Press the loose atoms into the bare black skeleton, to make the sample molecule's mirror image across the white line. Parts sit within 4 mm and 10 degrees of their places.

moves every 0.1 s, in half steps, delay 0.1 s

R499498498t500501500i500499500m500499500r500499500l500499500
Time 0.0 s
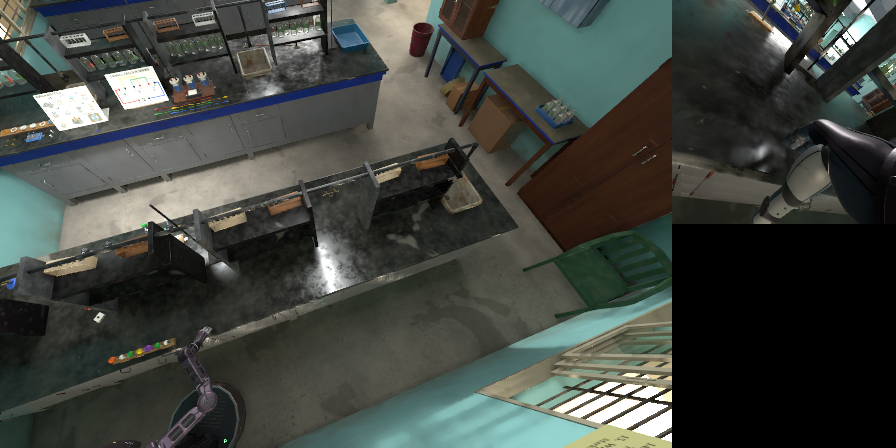C564 R299928264500600500506500600080t513490603i518589604m503590605r489590602l476588586e340884187

R493488497t500505501i500495501m500495500r500495500l500497502
R488472497t500504501i500494501
R471456494500496500500t500504501m500495500r500495500
R451446491500492500500t500506501i500497500m500500501l500498501e495468524
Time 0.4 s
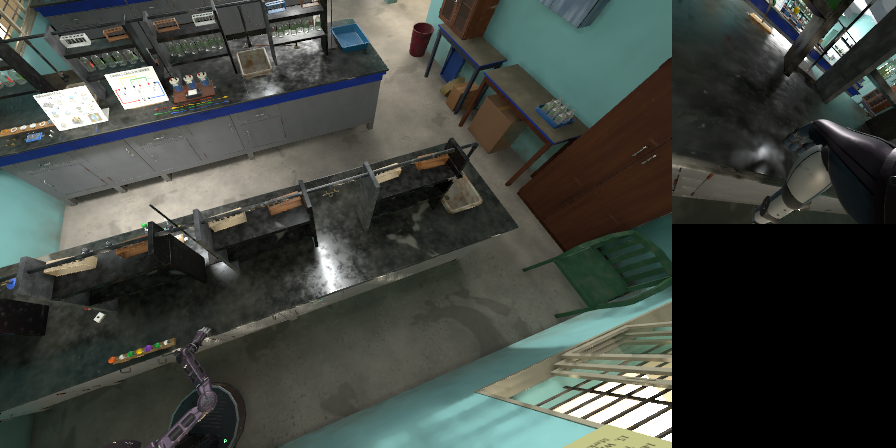C564 R298924263500600500506500600078t513493604i518584605m503585605r490585602l476585587e340884187

R428446485500490500500t500511502i500496501m500499501e489454535
R408448482500488500500t500501500i500501500m500499500e480442544
R396456479500486500500t500497499e468440548
R392460480500486500500e456436552
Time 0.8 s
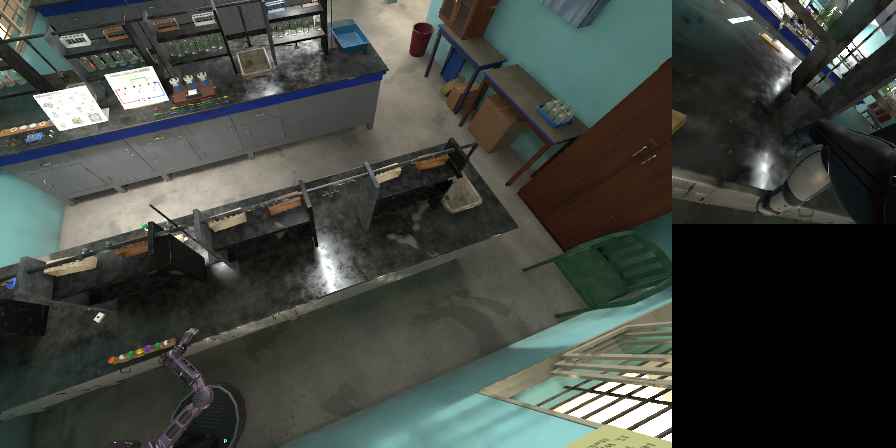C564 R283914261500600500499500600070t513500605i518582606m503584606r490583602l476584588e337876193

R392466480500488500500e447436550
R390468478500488500500t500499500e439430549
R389472476500488500500e431430545
R390474478500486500500e425428539
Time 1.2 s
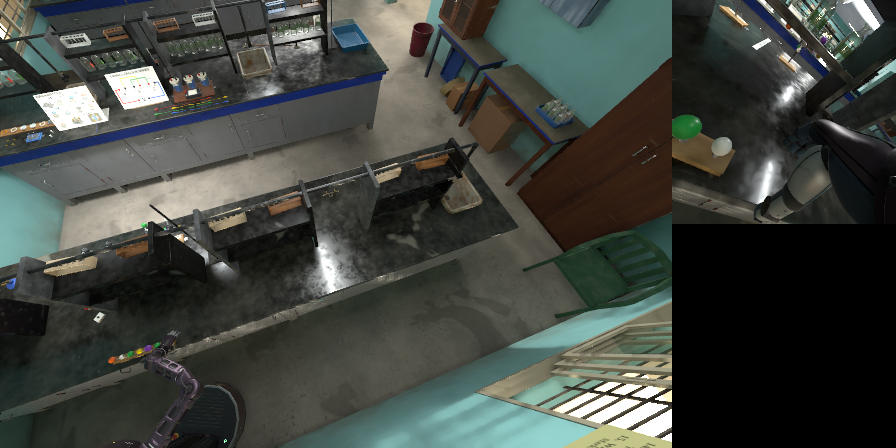C564 R262908257500600500490500600075t513495604i518583605m503583605r490583602l476584588e328863203

R388478478498486501500e414426535
R389480479500488500500e414444528
R388482478500488500500e410470523
R389486476500488500500e411488513
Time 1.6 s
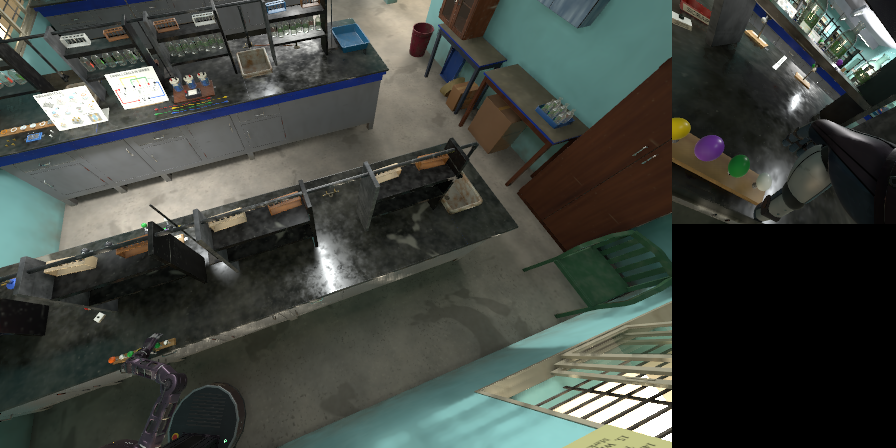C564 R240904253500600500482500598075t513495604i518583605m503583605r490583602l476584588e311850210

R388488478500486500500
R393494478501488502500
R404502480501488502500
R421510483501490502500
